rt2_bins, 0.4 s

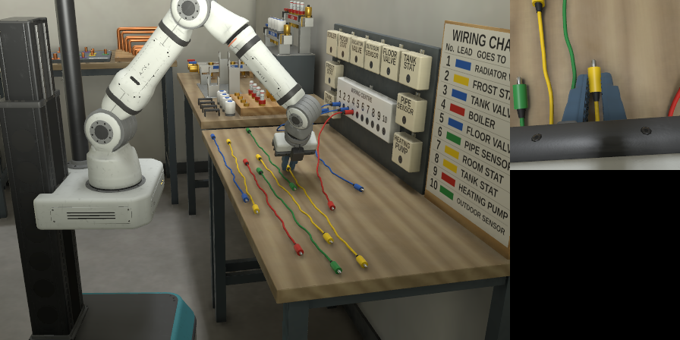R 547 6 19, -11 56 -82, 98 19 -1, 12. Base. Camera 417 -1463 526, 2 94 -33, 100 -2 0

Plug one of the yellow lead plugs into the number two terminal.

0 134 143 175 127 128 94 255 128 128 128
